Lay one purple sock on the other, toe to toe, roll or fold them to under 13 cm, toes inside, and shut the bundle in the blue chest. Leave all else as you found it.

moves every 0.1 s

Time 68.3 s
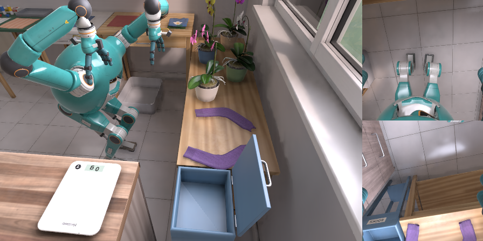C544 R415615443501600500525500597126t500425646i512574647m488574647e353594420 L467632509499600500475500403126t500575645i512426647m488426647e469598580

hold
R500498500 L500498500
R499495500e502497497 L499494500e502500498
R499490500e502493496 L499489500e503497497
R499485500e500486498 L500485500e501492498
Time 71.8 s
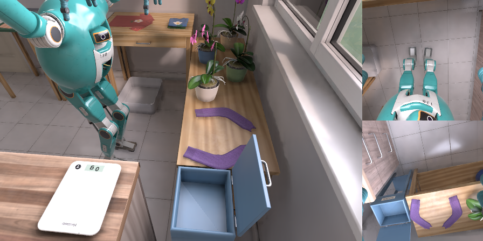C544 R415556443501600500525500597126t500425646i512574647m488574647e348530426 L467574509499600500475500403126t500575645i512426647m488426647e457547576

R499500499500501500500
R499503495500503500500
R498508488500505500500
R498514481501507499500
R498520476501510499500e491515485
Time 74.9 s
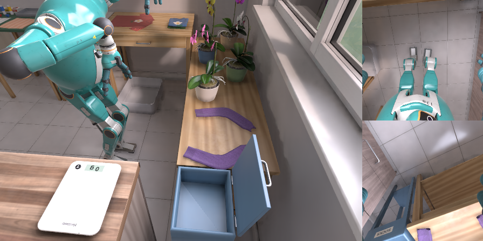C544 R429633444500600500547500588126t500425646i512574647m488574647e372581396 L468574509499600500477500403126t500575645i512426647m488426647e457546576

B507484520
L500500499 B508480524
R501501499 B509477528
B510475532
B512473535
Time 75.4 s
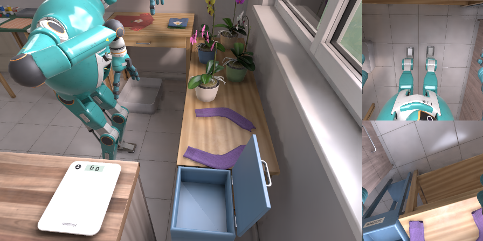C544 R441633439500600500538500592126t500425646i512574647m488574647e388582386 L472574507499600500487500401126t500575645i512426647m488426647e455546573

B513470538
B514467541
B515466544
B515465545
B516463547
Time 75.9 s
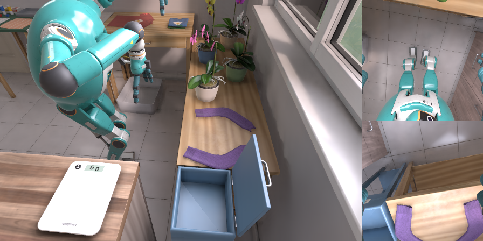C544 R460633433500600500523500597126t500425646i512574647m488574647e415582374 L480574506499600500503500400126t500575645i512426647m488426647e452546568

B516462548
B517462548
B517462548
B517462548
B516463548
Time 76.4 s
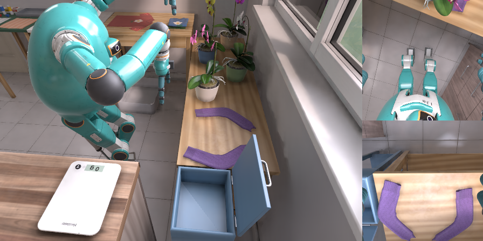C544 R482633431500600500504500600126t500425646i512574647m488574647e449582364 L488574506499600500522500402126t500575645i512426647m488426647e450546563

B515464546
B515465544
B514467542
B514469540
B513471537
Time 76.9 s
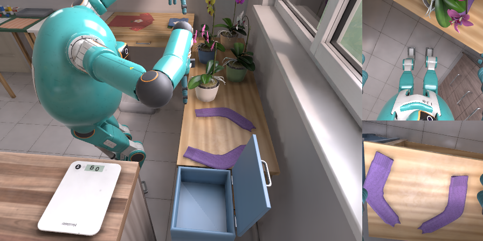C544 R501633433500600500488500599126t500425646i512574647m488574647e480582361 L496574508499600500537500407126t500575645i512426647m488426647e448546557

B511473534
B509476530
B508480526
B507483522
B506486518
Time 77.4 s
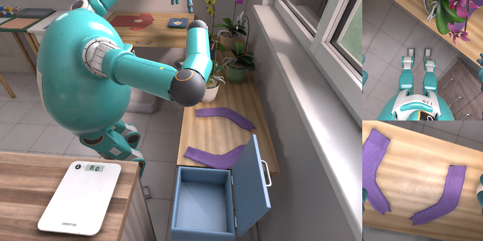C544 R513633435500600500478500598126t500425646i512574647m488574647e501582362 L500574510499600499546500411126t500575645i512426647m488426647e448546553

B504489513
B503493508
hold
hold
hold
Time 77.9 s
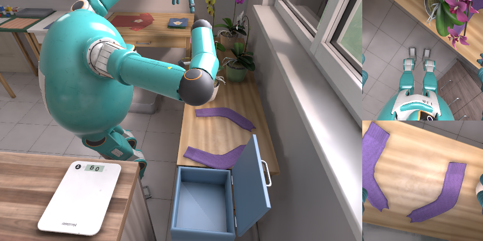C544 R516633436500600500476500597126t500425646i512574647m488574647e506582363 L501574510499600499548500412126t500575645i512426647m488426647e448546552

hold
hold
hold
hold
hold
R519507503500495500500t500507500i500494500m500494500
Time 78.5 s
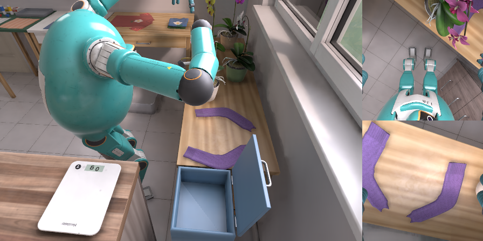C544 R516633436500600500476500597126t500425646i512574647m488574647e506582363 L501574510499600499548500412126t500575645i512426647m488426647e448546552

R539514505500489500500t500512500i500488500m500488500
R547518506500487500500t500511500i500489500m500489500
R547518506500487500500t500509499i500490499m500490499
R547517506500487499500t500507500i500489500m500489500
R547517506500487499500t500506500i500489500m500489500
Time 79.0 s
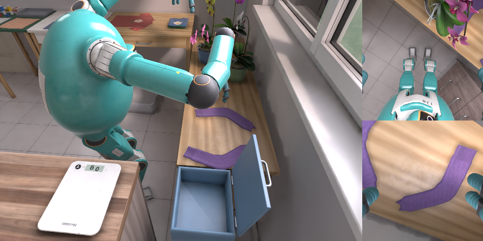C544 R539641438499600500456500590100t500440646i512558647m488558647e512591370 L501574510499600500548500412126t500575645i512426647m488426647e448546552

R547517507500487499500t500506500i500488500m500488500
R547517507501487499500t500506500i500489500m500489500
R547517506501487499500t500507500i500489500m500489500
R546517506500487499500t500508500i500488500m500488500
R546518507500487499500t500509500i500488500m500488500
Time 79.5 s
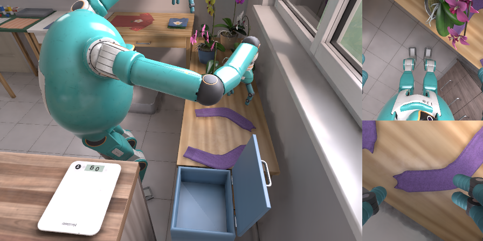C544 R564651440499600500435499576074t500450646i512541647m488541647e518598384 L501574510499600500548500412126t500575645i512426647m488426647e448546552

R544519507500488499500t500509500i500488500m500488500
R537523506500490498500t500509500i500495500m500495500
R529527505500492498500t500509500i500495500m500495500
R518533503501495499500t500511500i500496500m500496500
R509534502501497499500t500501500i500498500m500498500
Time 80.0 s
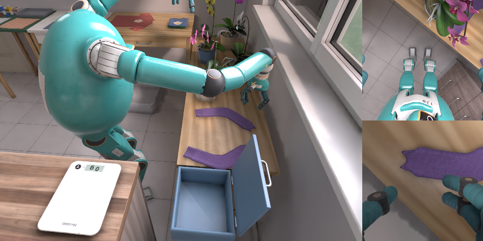C544 R582664442499600500424499565049t500463646i512530647m488530647e522604400 L501574510499600500548500412126t500575645i512426647m488426647e448546552

R504523501t500509498i500491498m500491498
Rt500504500i500499500m500499500
R500500500t500508499i500495499m500495499
Rt500515497i500491498m500491498
R500503500t500501500i500502500m500502500
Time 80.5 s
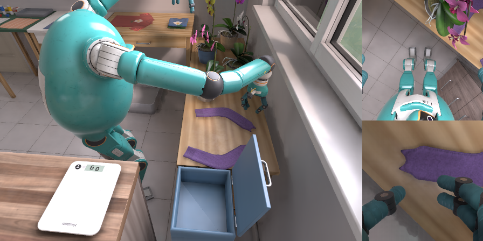C544 R583670442500600500423500564032t500474645i512523646m488523646e521606401 L501574510499600499548500412126t500575645i512426647m488426647e448546552

R500519498i500505501m500505501
R499537496500499500500
R499543495
R500540496500499500500
R500530498
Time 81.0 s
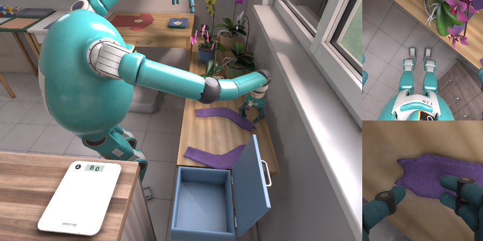C544 R583687440500600500422500563039t500471645i512528647m488528647e520614404 L501574510499600499548500412126t500575645i512426647m488426647e448546552

R500521499
R500515500
R499512500
R499507500
hold
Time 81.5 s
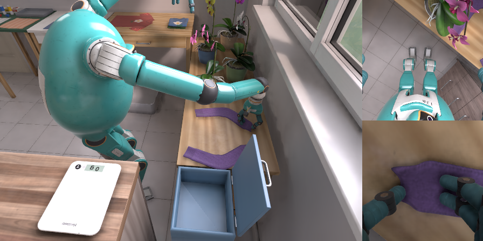C544 R583694440500600500422500562039t500471645i512528646m488528646e519617407 L501574510500600499548500412126t500575645i512426647m488426647e448546552

hold
hold
hold
R499503500t500503500i500496500m500496500
R498502501t500504500
R498502501i500495500m500495500
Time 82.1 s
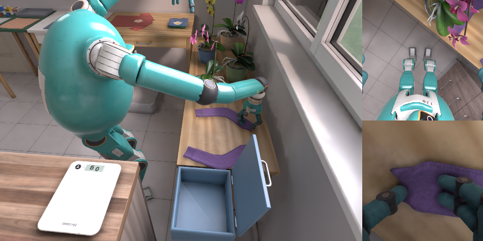C544 R582694440500600500422500562034t500474645i512525646m488525646e519618407 L501574510499600499548500412126t500575645i512426647m488426647e448546552

R498502501t500504500i500496500m500496500
R498502501t500504500i500496500m500496500e501497498
R497502501t500504500i500496500m500496500
R497502502t500504500i500496500m500496500
R497502502t500504500i500496500m500496500
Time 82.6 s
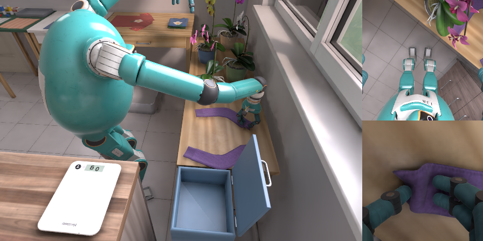C544 R581694441500600500422500562023t500479645i512519646m488519646e519617406 L501574510499600499548500412126t500575645i512426647m488426647e448546552

R497501501t500504501i500496501m500496501
R497501501t500504501
R497502502t500504500i500496500m500496500
R497502502t500505500i500495500m500495500
R497502502t500505500i500495500m500495500
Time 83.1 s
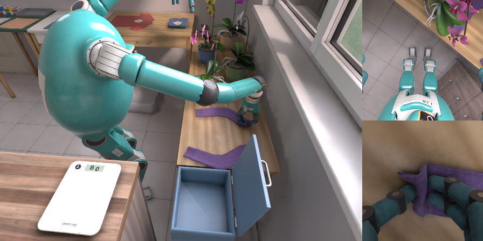C544 R580694442500600500422500562011t500485645i512512646m488513646e519617405 L501574510499600499548500412126t500575645i512426647m488426647e448546552

R497502501t500505500
R497502501t500505500i500496500m500496500
R497502501t500505500i500496500m500496500
Rt500505500i500496500m500496500
R498500500t500505500i500496500m500496500
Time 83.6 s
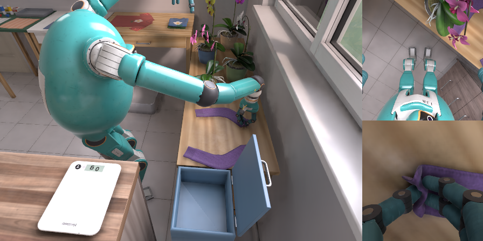C544 R579694443500600500422500562000t500491646i512508646m488508647e519617404 L501574510499600499548500412126t500575645i512426647m488426647e448546552

R496490501t500506500i500496500m500495500
R494477503t500501499i500495500m500495500
R490467505t500500499i500494500m500494500
R486465507i500493499m500493499
R483464508t500516493i500491495m500490495
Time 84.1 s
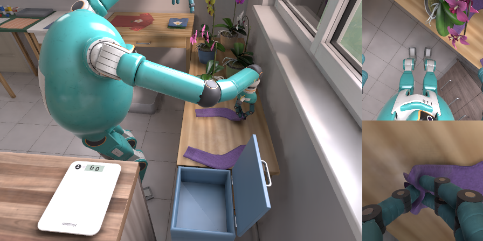C544 R573680446500600500422500562000t500489647i512504648m488504648e519612397 L501574510499600499548500412126t500575645i512426647m488426647e448546552

R482461509t500529485i500483489m500482489
R481458509t500537476i500476484m500476484
R482459508t500535477i500476485
R489474505500500500500
Rt500533478
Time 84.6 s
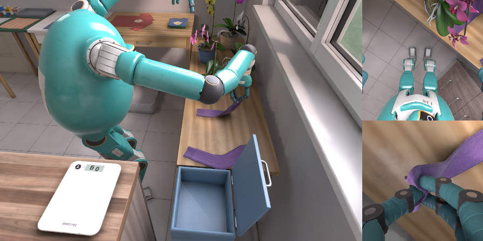C544 R565662450501600500422500563000t500492646i512504647m488504647e520604392 L501574510499600499548500412126t500575645i512426647m488426647e448546552

R500501500
hold
R500500500
R498497501
R490481507
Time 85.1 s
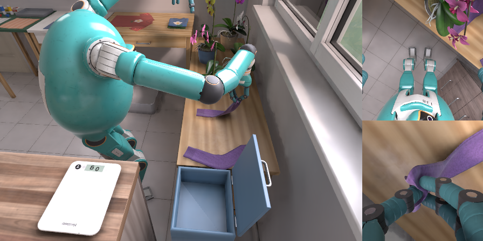C544 R565661451500600500422500563000t500492646i512504647m488504647e520604392 L501574510499600499548500412126t500575645i512426647m488426647e448546552

R482464513
R477455515499499500500e504479503
R476455515
R477455516
R477456516e504477509
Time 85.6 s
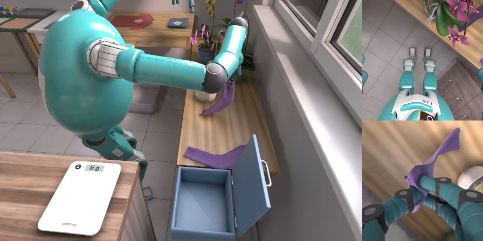C544 R553637460500600500422500562000t500492646i512504647m488504647e522595394 L501574510499600499548500412126t500575645i512426647m488426647e448546552

R477457515e503467508
R477460512499502500500e501465506
R479466506499505500500e499468502
R481475499499508501500e497476495
R484484490499511502500
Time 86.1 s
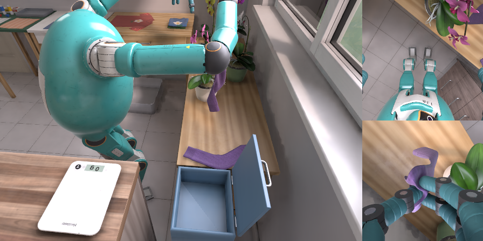C544 R541619463500600499428501569000t500492646i512504646m488504647e522579396 L501574510499600499548500412126t500575645i512426647m488426647e448546552

R485492483499514502500
R486498478499516501500
R487500476499518501500
R488500475499518502500
R487501475498518502500
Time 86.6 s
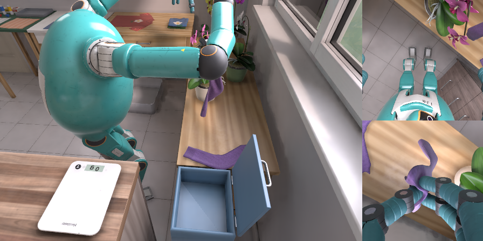C544 R534618451497600498453500588000t500492646i512504646m488504647e518576384 L501574510499600499548500412126t500575645i512426647m488426647e448546552

R487501475498518502500
R487501475498518502500
R487501475499518501500
R487501476499518501500
R487502475498518502500
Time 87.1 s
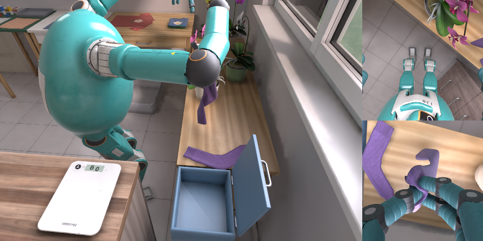C544 R526618438494600497486502599000t500492646i512504646m488504647e511573371 L501574510499600499548500412126t500575645i512426647m488426647e448546552

R487501475498518502500
R487501475498518501500
R487501475498518501500
R487502475498518502500
R487503475498518502500
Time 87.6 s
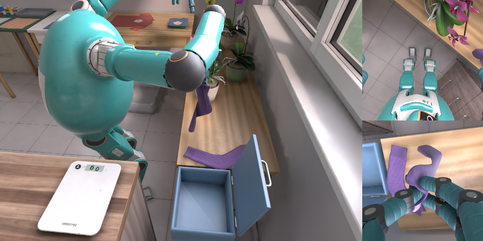C544 R518619424490599496520506598000t500493646i512504646m488504647e500568359 L501574510499600499548500412126t500575645i512426647m488426647e448546552

R487504476497518501500
R487504476497518501500
R487504476497518501500
R487504475497518501500
R487504475496518501500
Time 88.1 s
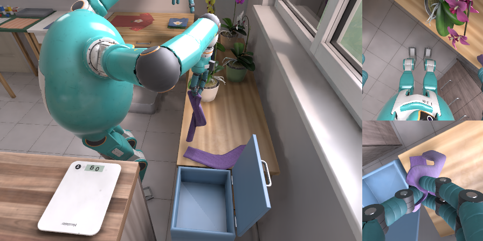C544 R511621411487599495551511585000t500493646i512504646m488504647e485561350 L501574510499600499548500412126t500575645i512426647m488426647e448546552

R487504476496518501500
R487504476497518501500
R487504476497518501500
R487504475496518501500
R487505475496518501500
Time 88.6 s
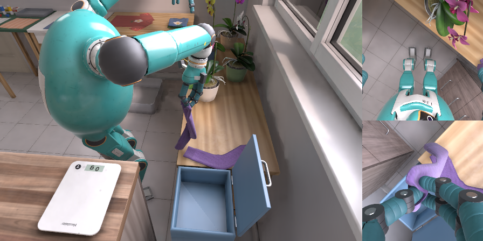C544 R504623398483598493577517562000t500493646i512504646m488504647e470553345 L501574510499600499548500412126t500575645i512426647m488426647e448546552

R488504476497518500500e471490495
R488504477497517500500e473492497
R492506480497516501500
R498509483497514501500
R509511490498510499500
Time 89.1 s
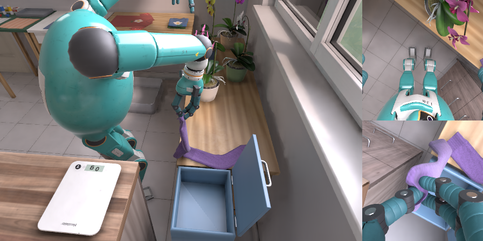C544 R500627387481598494591520536000t500493646i512504646m488504647e458549344 L501574510499600499548500412126t500575645i512426647m488426647e448546552

R518515496499507499500
R527518502500504498500
R534522506501502497500
R538525508501501497500
R539527507501500497500
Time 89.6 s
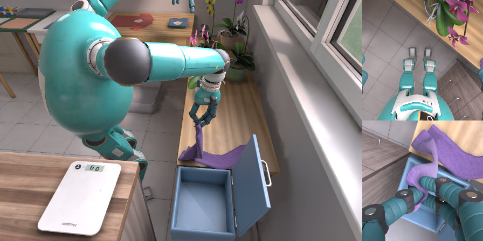C544 R517639388484599495594517531000t500493646i512504646m488504647e472554345 L501574510499600500548500412126t500575645i512426647m488426647e448546552

R540529506501500496500
R541531505502500496500
R541532505502500496500
R540533506501500496500
R537534508501500496500
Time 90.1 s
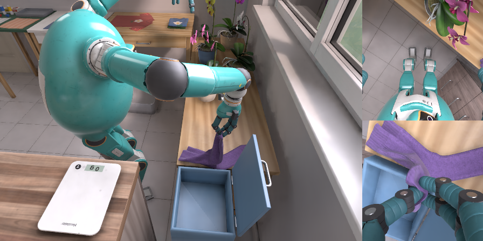C544 R539656390490599497594510531000t500493646i512504646m488504647e490567350 L501574510500600500548500412126t500575645i512426647m488426647e448546552

R535535509501500496500
R533535510501500496500
R531536511501500496500
R531536512501500496500e521526518
R530535513501500496500
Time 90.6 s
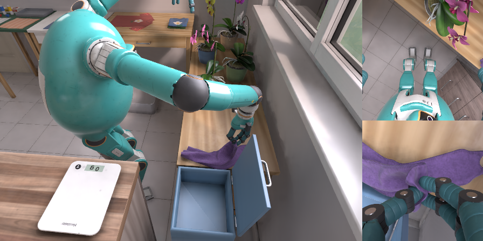C544 R557675395496600499595504531000t500493646i512504646m488504647e503583359 L501574510500600500548500412126t500575645i512426647m488426647e448546552

R528532512501500496500
R524529510501500497500
R521523509
R518519508
R516515507
